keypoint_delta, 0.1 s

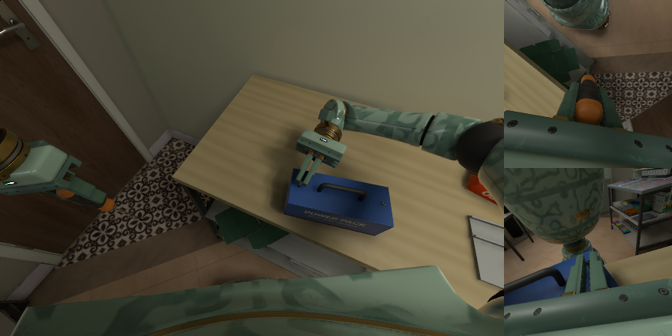R 124 413 232, -52 21 -83, -85 -1 53, 7. L -306 337 151, 20 98 1, -98 20 -1, 29. Base. Camera 522, 0 84 54, 100 0 0

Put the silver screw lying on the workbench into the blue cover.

R499502500493501505506501497 L500500500528494500472505500 B500500500
